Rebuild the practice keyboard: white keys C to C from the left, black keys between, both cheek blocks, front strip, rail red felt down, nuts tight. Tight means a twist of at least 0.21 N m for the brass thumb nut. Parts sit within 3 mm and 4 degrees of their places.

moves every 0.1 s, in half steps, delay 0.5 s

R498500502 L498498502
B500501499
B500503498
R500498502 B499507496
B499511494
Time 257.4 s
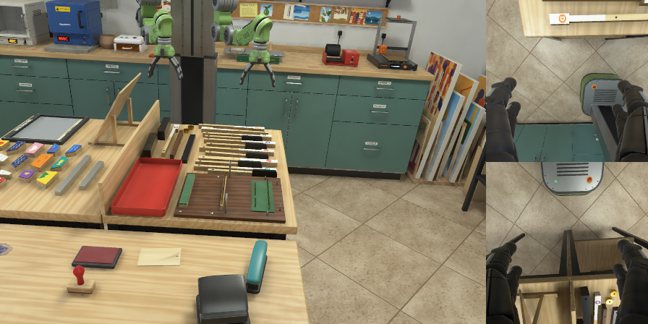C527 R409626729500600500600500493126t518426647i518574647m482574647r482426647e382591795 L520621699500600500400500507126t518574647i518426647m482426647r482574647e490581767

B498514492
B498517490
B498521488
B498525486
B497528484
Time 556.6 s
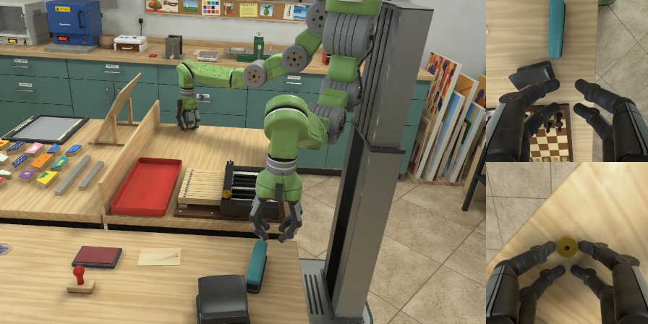C527 R444665661500600500574500432028t519479646i518523647m482511646r482491647e517595636 L520626422500600500599500488018t519517647i518483646m482483646r482517646e553588487

Rt500510497i500485495m500487493r500515492
Rt500501500i500499500m500497499r500502499
Rt500505498i500493498m500491496r500509496
Rt500511496i500485495m500482492r500517491
Rt500515494i500477491m500476487r500524487
Ri500478491
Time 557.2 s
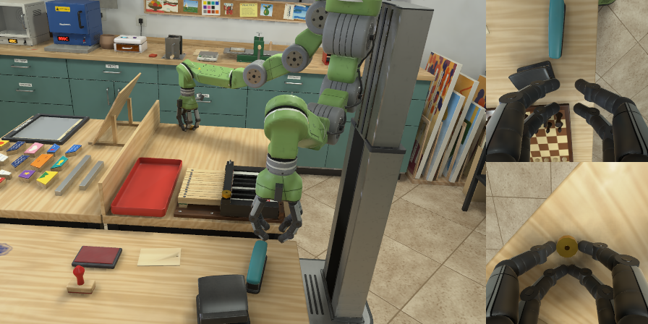C527 R444665661500600500574500432026t519480646i518521646m482507647r482494647e517595636 L520626422500600500599500488018t519517647i518483646m482483646r482517646e553588487

Rt500514494
hold
hold
hold
hold
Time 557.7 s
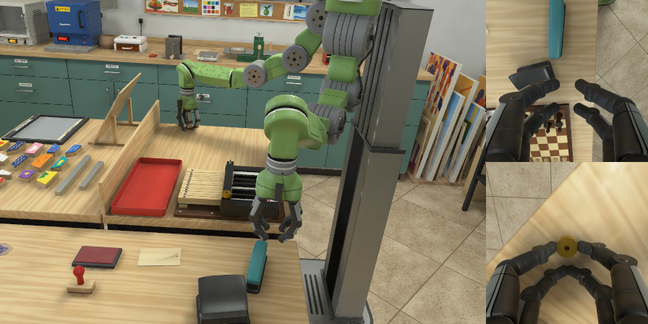C527 R444665661500600500574500432022t519482646i518519646m482506646r482495646e517595636 L520626422500600500599500488018t519517647i518483646m482483646r482517646e553588487

R504498500
hold
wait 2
R508480486500488500500
R516460470500474500500
R529432446502450499500
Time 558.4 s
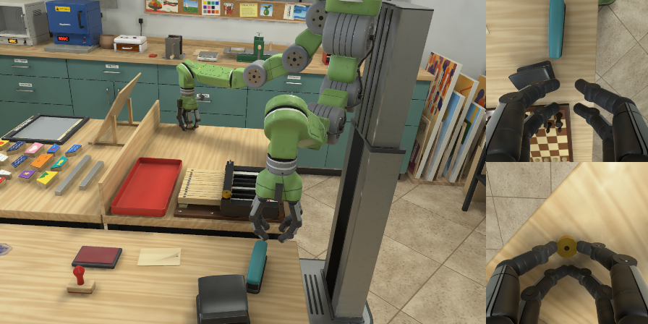C527 R444665661500600500574500432021t519482646i518519646m482506646r482496646e517595636 L520626422500600500599500488018t519517647i518483646m482483646r482517646e553588488

R541410422502428499500
R551406404499412498500
R556416395499404498500
R555446391499402498500
R555474391499402496500
R556492393499400496500
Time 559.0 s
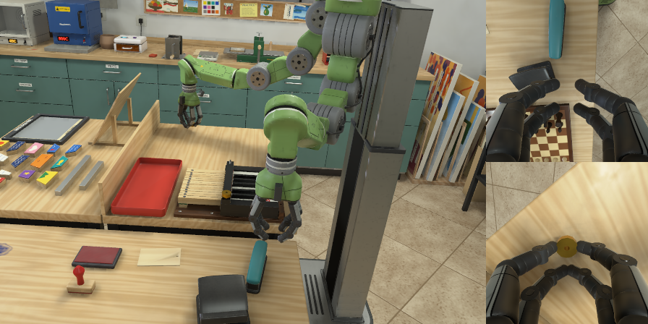C527 R447657655500600500585500448021t519482646i518519646m482506646r482496646e522597632 L520626423500600500599500488018t519517647i518483646m482483646r482517646e553588488

R556496393499400496500
R556500393499402498500
R556500393499402498500
R558500393497400499500
R556498393497400499500
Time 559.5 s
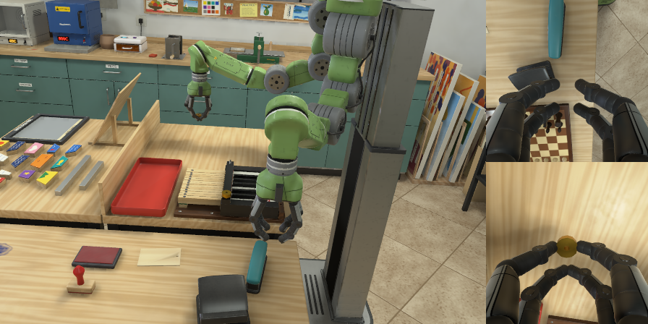C527 R461640627499600501596501529021t519482646i518519646m482506646r482496646e536596620 L520627422500600500599500488018t519517647i518483646m482483646r482517646e553588487

R556500395499402498500
R556500395499402498500
R556500393497400499500
R556500393497402499500
R552502401499408498500
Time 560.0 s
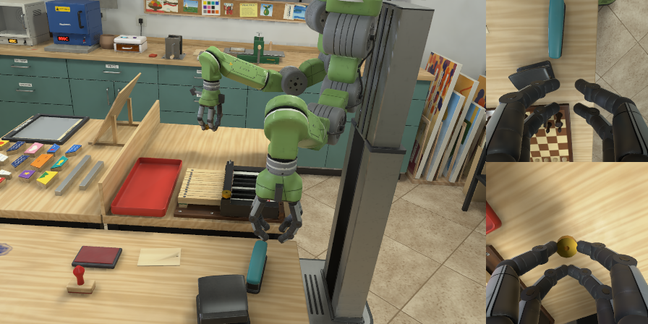C527 R475640599499600501536500593021t519482646i518519646m482506646r482496646e549594613 L520627422500600500599500488018t519517647i518483646m482483646r482517646e553588487

R548506411499418498500
R535514433497438499500
R523520459497462499500
R513514482497482499500
R506506498498494501500
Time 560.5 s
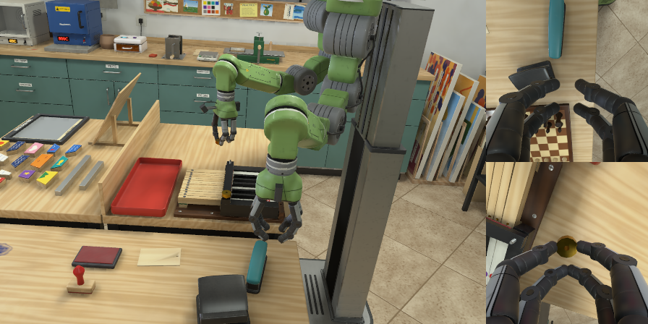C527 R489640570499600501449499586021t519482646i518519646m482506646r482496646e555592608 L520627422500600500599500488018t519517647i518483646m482483646r482517646e553588488

hold
R503498501498500501500
R501498502498496501500
R499500503498476501500
R495502504498460501500
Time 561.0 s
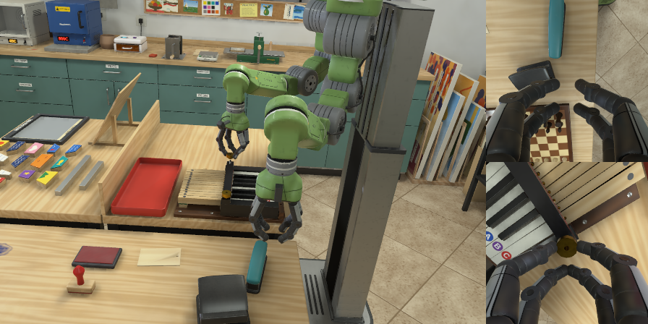C527 R496643555500600501415500552021t519482646i518519646m482506646r482496646e555591604 L520627422500600500599500488018t519517647i518483646m482483646r482517646e553588488

R497502503500468500500
hold
hold
hold
R501500504
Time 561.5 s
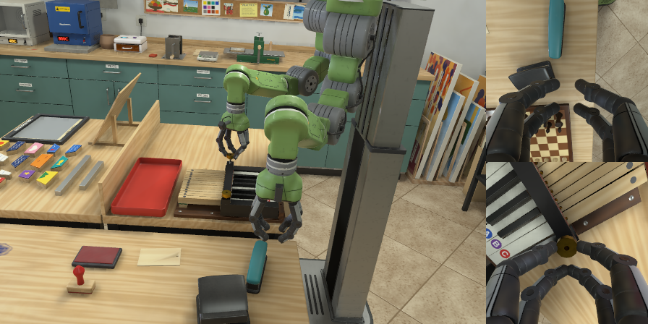C527 R496644555500600500411500545021t519482646i518519646m482506646r482496646e555592604 L520627422500600500599500488018t519517647i518483646m482483646r482517646e553588488

hold
R501502504
R501506504
R501508504
R501506502
R503506501
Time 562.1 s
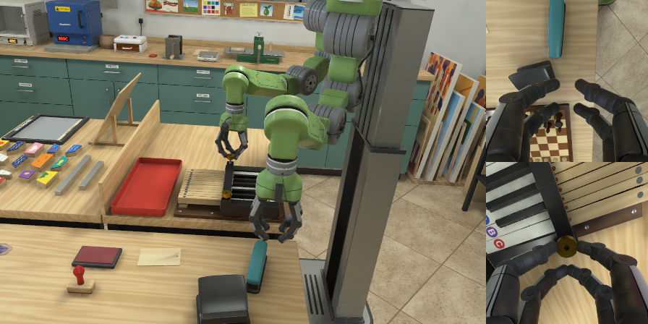C527 R496644555500600500405500533021t519482646i518519646m482506646r482496646e555591604 L520627422500600500599500488018t519517647i518483646m482483646r482517646e553588488

R503508501
hold
hold
R501500502
hold
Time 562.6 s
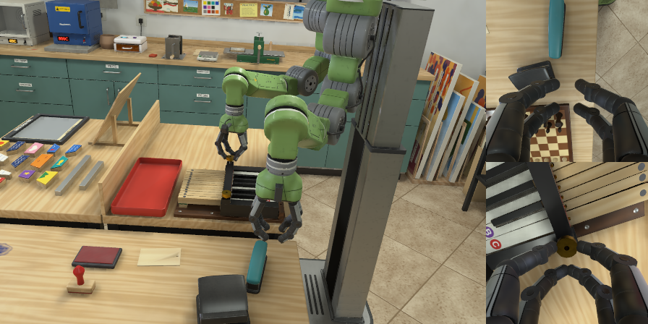C527 R495646555500600500405500533021t519482646i518519646m482506646r482496646e555592604 L520627422500600500599500488018t519517647i518483646m482483646r482517646e553588488

hold
R508500499500546500500t500507497i500489496m500488494r500512494
R513500495500592500500t500501500i500500501m500499500r500501500
R514498491500612500500t501500500i500501500m500501500r500500501
R511498489500614500500t500501500m500499500r500501500
R508500488500614500500i500499499
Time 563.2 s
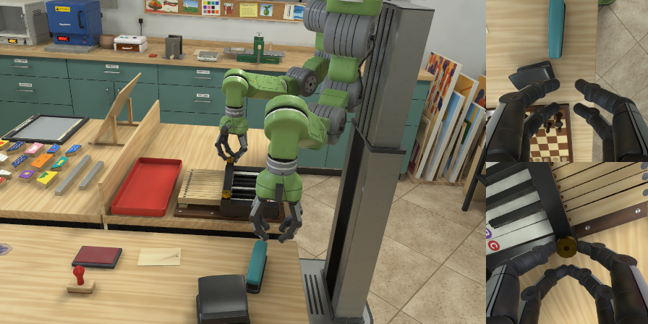C527 R496647555500600500405500533021t519482646i518519646m482506646r482496646e555592604 L520627422500600500599500488018t519517647i518483646m482483646r482517646e553588488

R505500485500614500500i500499500m500498499
R501498485500614500500
R499498485500612500500t500503499
R495500487500612500500
R493500488500612500500i500497499r500501499
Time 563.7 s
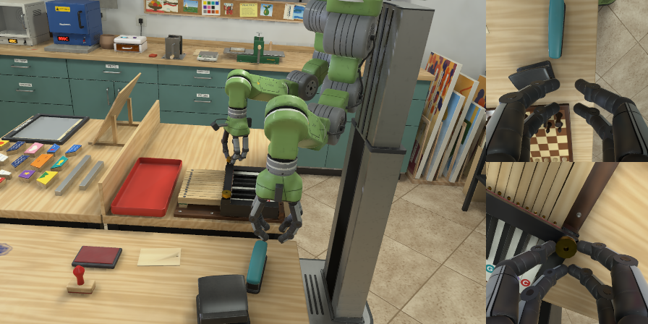C527 R498647553500600500462500592025t519479646i518520646m482508647r482494648e555596604 L520627422500600500599500488018t519517647i518483646m482483646r482517646e553588488

R490498491500614500500t500503499
R489498493500614500500
R486498497500614500500t501503499i500497499
R485498499498612501500
R486498503498612501500t501503499i500496499
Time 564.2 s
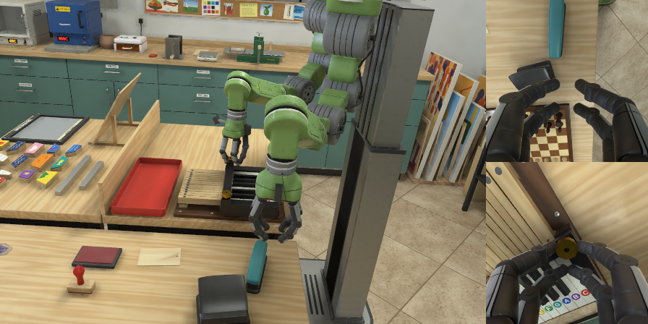C527 R497647549500600500561500580024t518481646i518520646m482508647r482494647e553600601 L520627422500600500599500488018t519517647i518483646m482483646r482517646e553588488

R485498506500612500500t500503499
R486498509500614500500
R487498511500614500500t500503499
R490498514500614500500i500495499
R493498515500614500500t500503499i500494498
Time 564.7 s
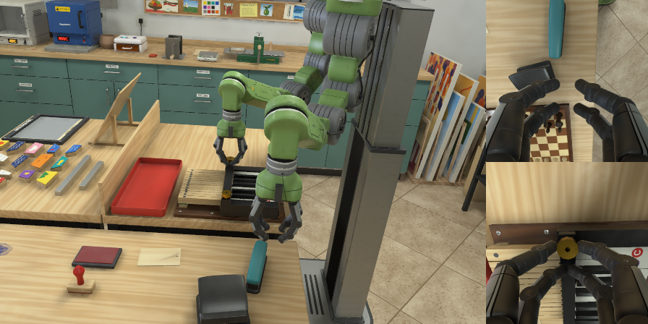C527 R493647547500600500599500488024t519481646i518521646m482508647r482494647e549604598 L520627422500600500599500488018t519517647i518483646m482483646r482517646e553588488

R496498519500612500500
R501498519500612500500i500494498
R503498518500612500500i500494498
R506498517500614500500
R508498516500614500500t499504499i500493498
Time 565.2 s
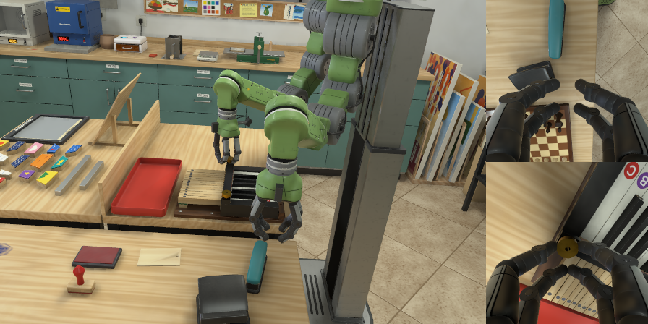C527 R490647550500600500539500408024t519481646i518521646m482508647r482494647e547607597 L520627422500600500599500488018t519517647i518483646m482483646r482517646e553588488

R512498515500612500500
R515498511500612500500
R516500509500606500500t500502498i500497498m500501499r500499499
R512500508500574500500t500495499i500504499m500511500r500490500
R506498504t500492499i500508499m500517500r500483500
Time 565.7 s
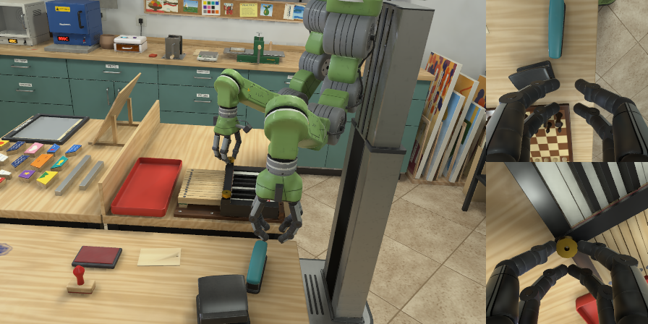C527 R491647554500600500440500420024t519480646i518520646m482508647r482494647e547611599 L520627422500600500599500488018t519517647i518483646m482483646r482517646e553588488

R498498501500468500500t500491500i500510500m500516500r500483500
R490500497500414500500t500494501i500507501m500510500
R487500494500390500500t500499501i500503501
R488498492500386500500t500502501i500499501
R491498488500384500500t500504501i500497501r500499500
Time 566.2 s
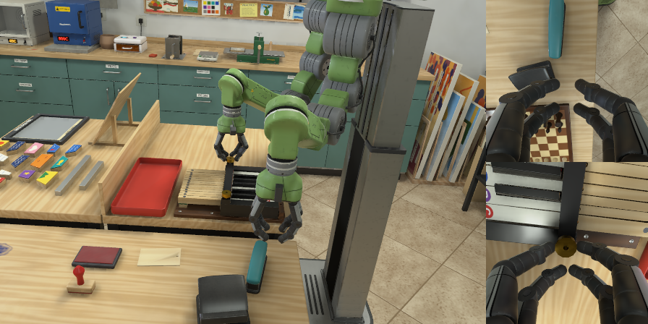C527 R493647556499600500400499491028t518477645i518521645m482512646r482489647e550613601 L520627422500600500599500488018t519517647i518483646m482483646r482517646e553588488

R492498486500384500500
R497498486500384500500t500502500
R501498485501386502500
R505500485499386503500
R508498486498386501500
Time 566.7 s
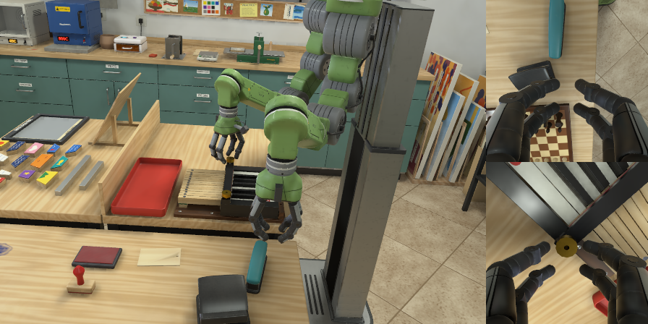C527 R490647554500600500439500421041t518472646i518528646m482525646r482475647e548610599 L520627422500600500599500488018t519517647i518483646m482483646r482517646e553588488

R510498488500384500500
R515498488500384500500
R516498492500386500500
R518500497500386500500
R520500501500386500500
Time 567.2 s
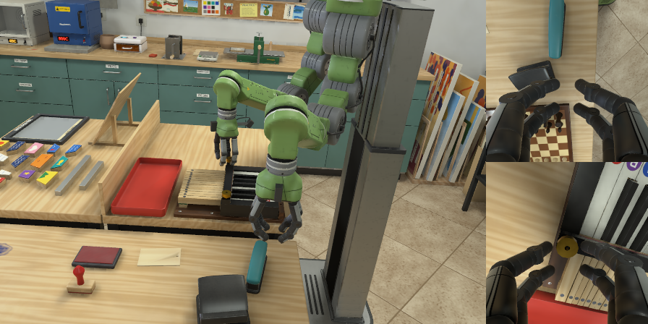C527 R490647550500600500539500408036t518474647i518526647m482525646r482475647e547607597 L520627422500600500599500488018t519517647i518483646m482483646r482517646e553588488

R520498503500384500500
R519498506500384500500
R519500510500384500500
R514500514500386500500
R512498515500386500500
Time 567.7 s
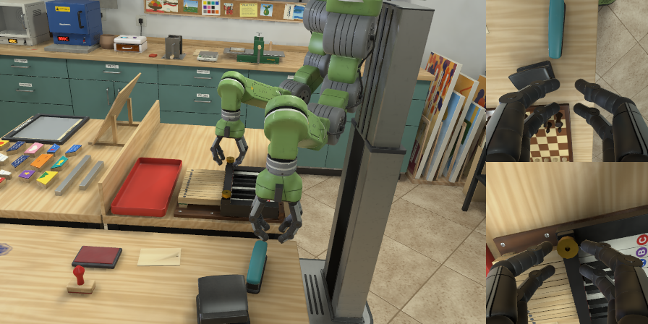C527 R493647547500600500599500490036t518474647i518526647m482525646r482475647e549603597 L520627422500600500599500488018t519517647i518483646m482483646r482517646e553588488

R509498518500384500500
R505500519500384500500
R503500520500386500500
R499498520500386500500
R494498517500386500500
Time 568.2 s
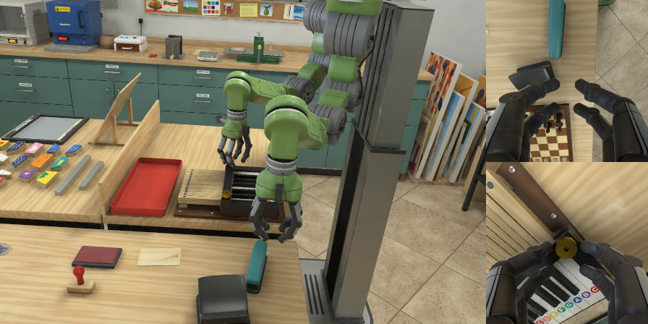C527 R498647549500600500557500582036t518474647i518526647m482525646r482475647e553600600 L520627422500600500599500488018t519517647i518483646m482483646r482517646e553588488

R491500516500384500500t500503500i500497500m500498500r500503500
R490500512500384500500t500505500i500495500m500495500r500505500
R489498511500392500500i500495500
R494498507500432500500t500505500i500495500m500495500r500505500
R497498503500474500500t500505500i500495500m500495500r500505500
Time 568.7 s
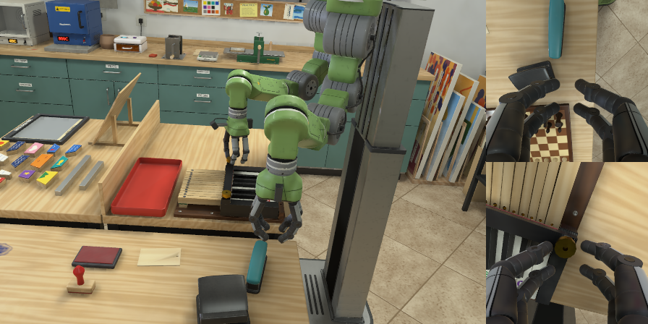C527 R498647553500600500456500590036t518474647i518526647m482525646r482475647e555596604 L520627422500600500599500488018t519517647i518483646m482483646r482517646e553588488

Rt500501500i500498500m500498500r500502500
Rt500509497i500487496m500489496r500512496
Rt500519491i500473487m500475488r500525488
Rt500526487i500465480m500468482r500533481
R501500504t500524489i500469483m500479488r500521488
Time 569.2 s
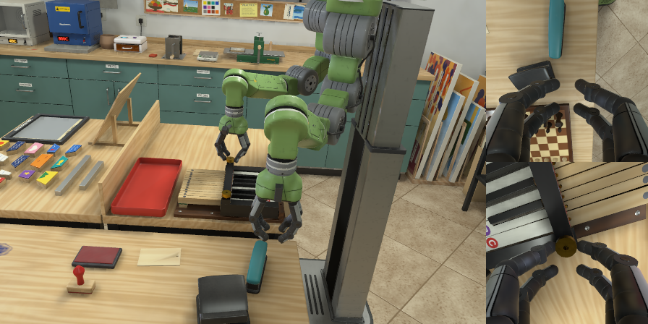C527 R495647556500600500404500528025t518480647i518520647m482520646r482480647e555591604 L520627422500600500599500488018t519517647i518483646m482483646r482517646e553588488

Ri500469485m500483491r500517491
Rt500522490i500471486m500484492r500516492
Rt500521491i500472487m500485493r500515493
Ri500473487m500486493r500514493
Rt500520492i500474488m500487494r500513493
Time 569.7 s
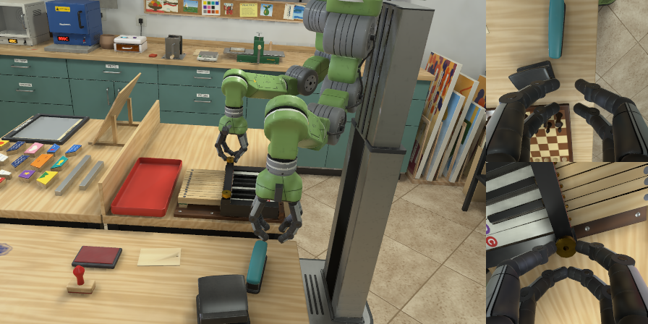C527 R495647556500600500404500527020t518481646i518517646m482505641r482495641e555591604 L520627422500600500599500488018t519517647i518483646m482483646r482517646e553588488

R504498500500526500500t500519492i500475489m500488494r500512494
R510498498500570500500t500518493i500476490m500489495r500511495
R513498495500602500500i500477490m500490495r500510495
R514498491501612502500i500478491m500490496
R510500488501614502500t500517493i500479491m500491496r500509495
R508500486498616501500t500517494i500480492m500492496r500508496
R503500486498616501500t500516494m500492497
R499498485500616500500i500481492m500493497r500507497
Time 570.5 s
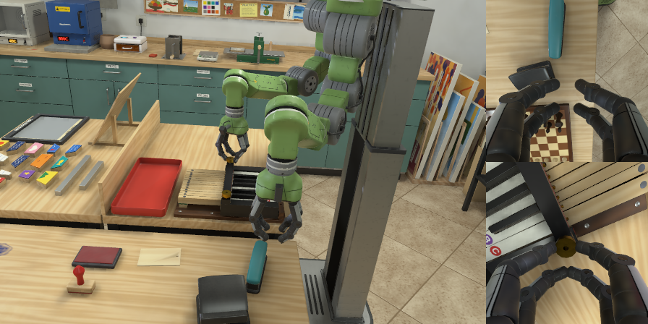C527 R496647555500600500413500549020t518481646i518517646m482506642r482495642e555592604 L520627422500600500599500488018t519517647i518483646m482483646r482517646e553588488

R497498486500614500500t501515494i500482493r500506497
R492500486500614500500m500494497
R488500490500614500500t501514495i500483494m500495498r500505498
R486498492500614500500
R483500496500614500500
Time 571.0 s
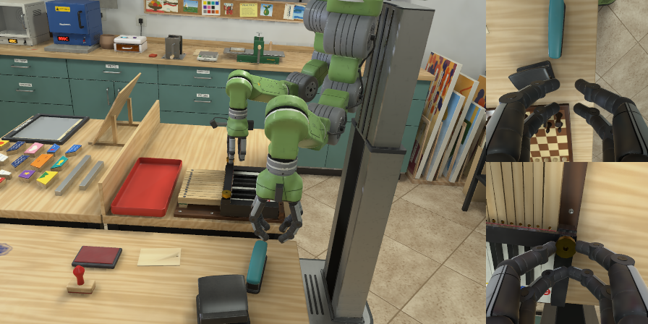C527 R499647551500600500498500600021t518481647i518517646m482506642r482494642e555598603 L520627422500600500599500488018t519517647i518483646m482483646r482517646e553588488

R482500498500616500500t500513495i500483493m500496498r500505498
R482500503501616502500t500511496i500483494r500504499
R483500506501614502500t500510496i500484494m500498499r500503499
R485500510500614500500t500509497i500485494r500502499
R486500514500614500500i500485495m500499500r500501499
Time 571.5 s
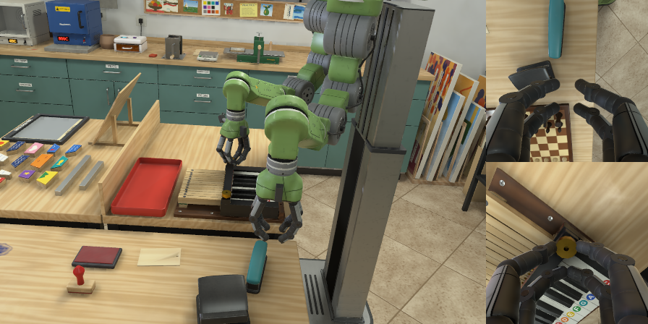C527 R496647547500600500586500552021t518481646i518518647m482506642r482494643e551601599 L520627422500600500599500488018t519517647i518483646m482483646r482517646e553588488

R487500518500614500500i500486495
R492500518500614500500t501508497
R494500519500614500500
R497500520500614500500m500499499
R501500521500614500500r500501500
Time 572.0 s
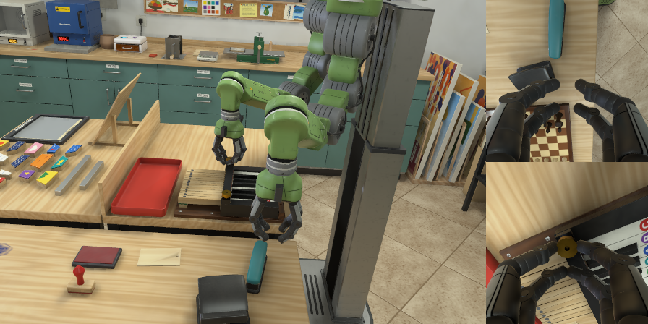C527 R492647547500600500587500451021t518482646i518519647m482507643r482494643e548605597 L520627422500600500599500488018t519517647i518483646m482483646r482517646e553588488

R505500519500614500500
R509500518500612500500
R513498517500614500500t500509497i500484494m500498499r500503499
R514498514502614499500i500483494m500497499r500504498
R514500510502614499500t500510496
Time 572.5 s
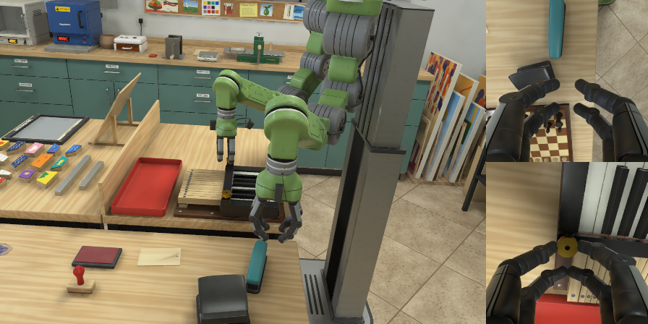C527 R489647551500600500511500401021t519482646i518519647m482507643r482493643e547609598 L520627422500600500599500488018t519517647i518483646m482483646r482517646e553588488

R514500508500592500500t500505498i500492497m500498499r500501499
R510500505500554500500t500501499i500501500m500501500r500499500
R501500502500500500500t500500499i500502500r500498500
R491500499500438500500t500500499i500503500m500502500r500498500
R486498497500398500500t500499500i500503500m500503500r500497500
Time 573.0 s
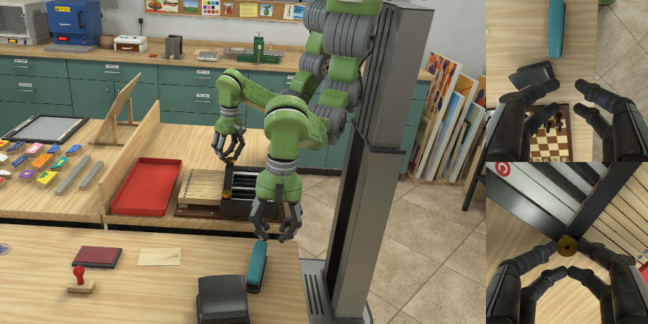C527 R492647555500600500413500450021t519482647i518519647m482507643r482494643e549613600 L520627422500600500599500488018t519517647i518483646m482483646r482517646e553588488

R487498494500384500500t500499500i500504500m500503500r500497501
R489498489500384500500t500494500i500506500m500512502r500488502
R492498486500384500500t500496500i500504500m500513503r500487503
R496498484498386501500i500502500m500512503r500488503
R501500485498386501500m500507502r500492502
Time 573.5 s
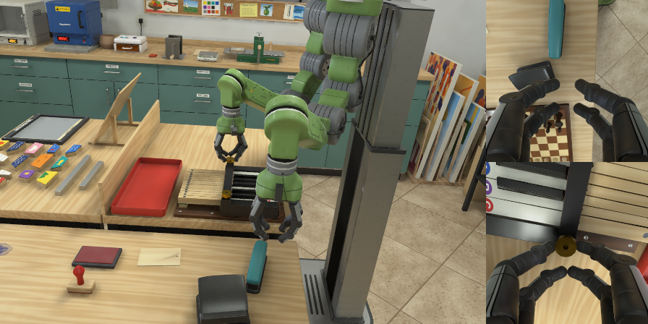C527 R493648556500600500402500482025t519479646i518519647m482508643r482492643e549612600 L520627422500600500599500488018t519517647i518483646m482483646r482517646e553588488

R503500486500384500500m500504501
R506498487500384500500
R510498486498384501500
R515498488498384501500r500499500
R516498492501384502500
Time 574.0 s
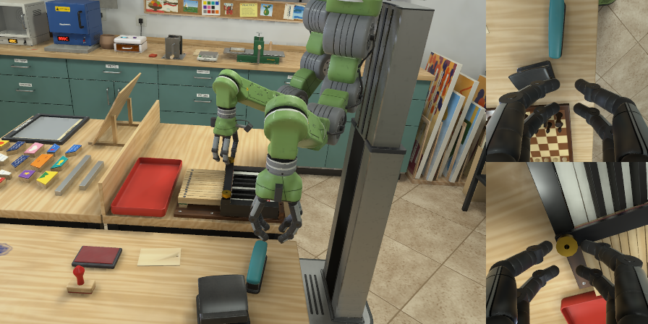C527 R489647552500600500477500403036t519474646i518526647m482521645r482479646e547608598 L520627422500600500599500488018t519517647i518483646m482483646r482517646e553588488

R517498494501386502500
R518500497500386500500
R520500501500386500500
R519498506500386500500
R518498508500384500500
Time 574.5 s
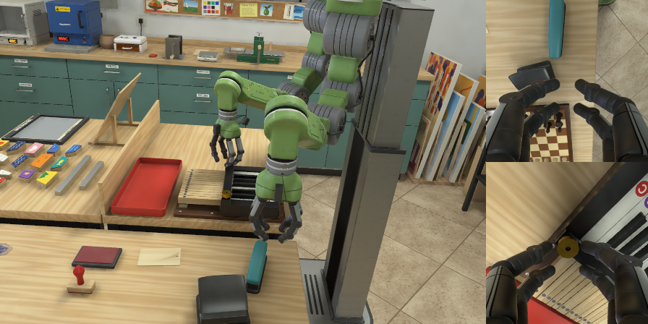C527 R491648548500600500575500433036t519474646i518526647m482525646r482475646e547605597 L520627422500600500599500488018t519517647i518483646m482483646r482517646e553588488

R515500511500384500500
R514500514500386500500
R511498517500384500500
R507498519500384500500
R503498520500386500500
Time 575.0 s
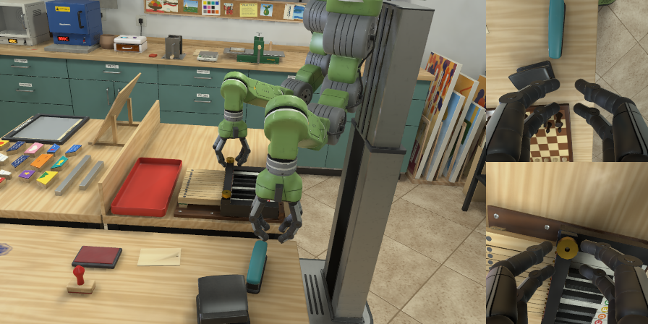C527 R495648547500600500595500532036t519474646i518526647m482525646r482475647e551602599 L520627422500600500599500488018t519517647i518483646m482483646r482517646e553588488

R501500519500386500500
R498500518500384500500
R494498517500384500500
R489498515500384500500t500505500i500495500m500496500r500505500
R487498511500386500500
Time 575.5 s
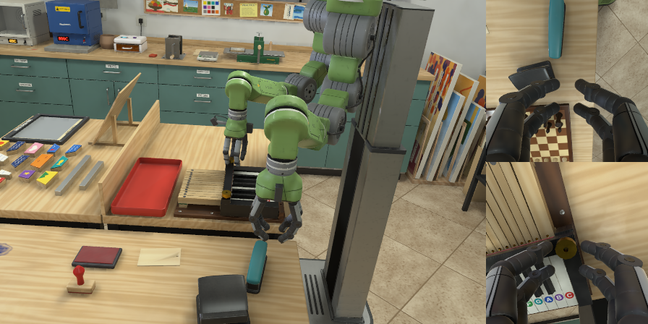C527 R498648551500600500517500599036t519474646i518526647m482525646r482475647e554598602 L520627422500600500599500488018t519517647i518483646m482483646r482517646e553588488

R490500508500410500500i500495500r500505500
R496500506500456500500t499500500i500495500m500496500r500505500
R500498504500488500500i500495500m500496500r500505500
hold
Rt500507498i500491497m500493498r500508497
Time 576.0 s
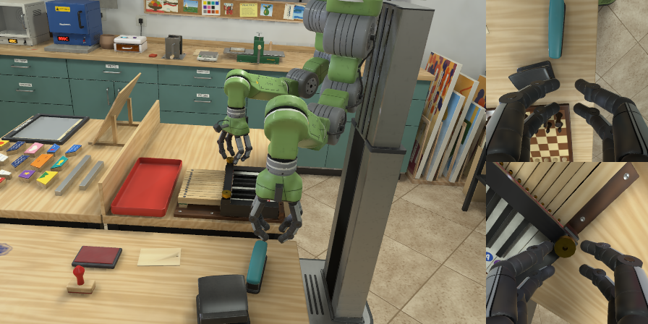C527 R497647555500600500422500563034t519475646i518525647m482524646r482475647e555593604 L520627422500600500599500488018t519517647i518483646m482483646r482517646e553588488

R506500500500526500500t500521491i500473486m500475488r500526487
R513500495500570500500t500533483i500458473m500461475r500539474
R516498492501602502500t500533482i500457471m500466476r500534476
R513496489501612502500t501531484i500458473m500472482r500527482
R510496488498614501500t501529486i500460476m500474485r500525485
